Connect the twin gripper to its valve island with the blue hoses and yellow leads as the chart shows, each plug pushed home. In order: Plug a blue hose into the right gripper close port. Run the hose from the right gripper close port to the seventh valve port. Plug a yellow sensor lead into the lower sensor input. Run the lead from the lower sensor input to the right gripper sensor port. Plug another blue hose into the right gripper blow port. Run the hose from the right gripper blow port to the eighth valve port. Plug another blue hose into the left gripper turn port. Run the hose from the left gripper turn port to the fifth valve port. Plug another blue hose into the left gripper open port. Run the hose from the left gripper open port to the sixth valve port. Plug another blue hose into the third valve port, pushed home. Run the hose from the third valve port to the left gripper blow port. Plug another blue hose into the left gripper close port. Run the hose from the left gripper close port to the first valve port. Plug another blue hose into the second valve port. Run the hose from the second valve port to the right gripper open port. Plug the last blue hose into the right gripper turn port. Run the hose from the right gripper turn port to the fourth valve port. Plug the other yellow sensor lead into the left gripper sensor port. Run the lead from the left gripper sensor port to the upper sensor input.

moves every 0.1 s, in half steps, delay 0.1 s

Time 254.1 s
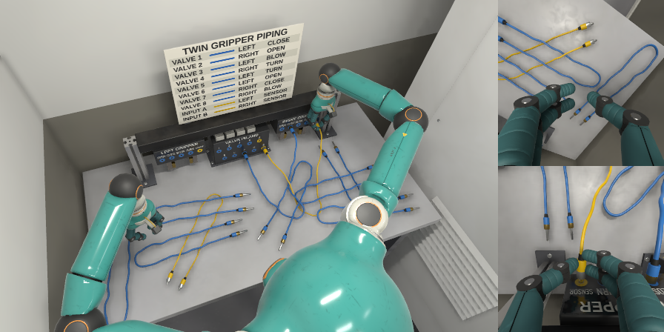C555 R570753474502600496408500462005t500488645i512509646m488512646e620692422 L433736354500600500431500428015t500517646i512484646m488485647e421694283

hold
hold
hold
R499498508
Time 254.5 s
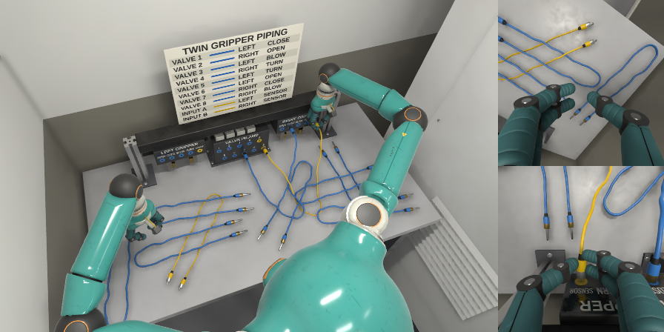C555 R570753474502600496408500462005t500489645i512509646m488512646e620692422 L433736354500600500431500428015t500517646i512484646m488485647e421694283

R496498512
R496498512
R496498512
R495498513t500520490i500485493m500484493
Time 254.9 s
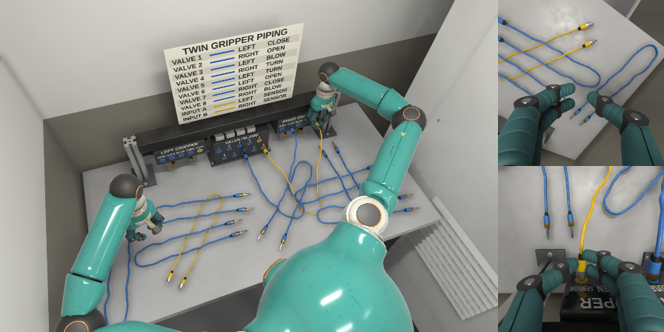C555 R570753475502600495408500462005t500489645i512509646m488512646e619692422 L433736354500600500431500428015t500517646i512484646m488485647e421694283

R494498516
hold
hold
Rt500516492i500488495m500486494
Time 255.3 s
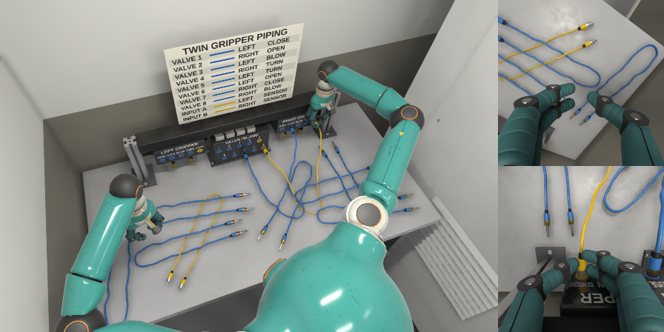C555 R569752476502600495408500462004t500489645i512509646m488512646e618692423 L433736354500600500431500428015t500517646i512484646m488485647e421694283

Rt500512495i500491497m500489496
R497500507t500509496i500493498m500491497
R500500503t500506497i500496498m500494497
R502500499t500500499i500502500m500499499
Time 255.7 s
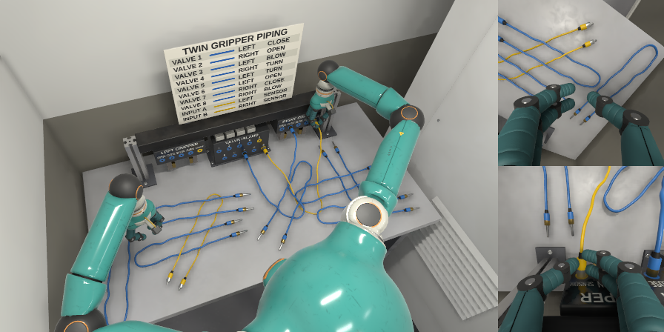C555 R569752476502600495408500462005t500489645i512509646m488513647e618692423 L433736354500600500431500428015t500517646i512484646m488485647e421694283

R500502497t500495501i500506501m500502500
R500500497t500495501i500506501m500502500
R502498499t500495501m500502500
R502494496i500502500
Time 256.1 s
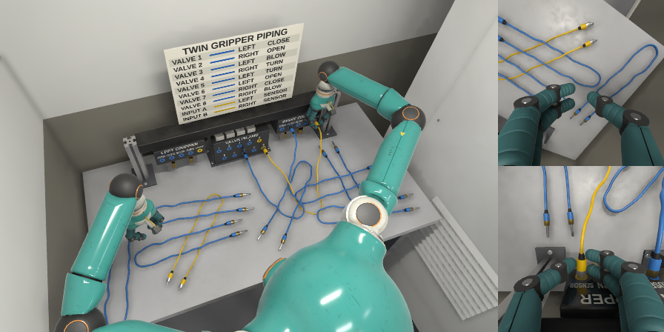C555 R570752476502600496408500462013t500485645i512515647m488515647e619692423 L433736354500600500431500428015t500517646i512484646m488485647e421694283

R507488483t500499500
R513478466
R526466454503498500500t500501500
R538464446503496500500t500505500i500495500m500496500
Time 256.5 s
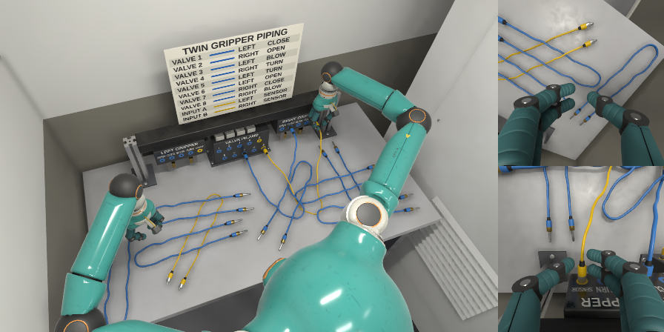C555 R572749471502600496408500462016t500483646i512516647m488516647e623692420 L433736354500600500431500428015t500517646i512484646m488485647e421694283

R546498450503494500500t500505500m500495500e559516458
R548544461501494502500t500505500i500495500m500495500e554522459
R531584481501496502500t500504499i500497499m500497499e533516474
R513602494501498502500t500506497i500496498m500496498e510508493
